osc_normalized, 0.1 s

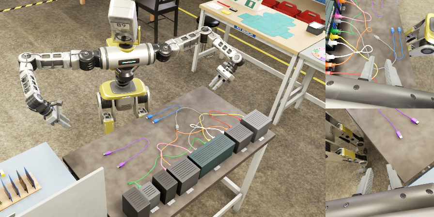R 320 -371 159, 2 61 -79, 100 -3 0, 33. L 276 459 228, 13 -69 -71, -98 -17 -1, 26. Base. Camera 1549 -348 1289, -71 28 -65, 31 95 8

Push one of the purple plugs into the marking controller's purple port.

[0.000, 0.000, 0.000, 0.000, 0.000, 0.000, 0.40, 0.000, 0.000, 0.000, 0.000, 0.000, 0.000, 0.53, 0.000, 0.000, 0.093]
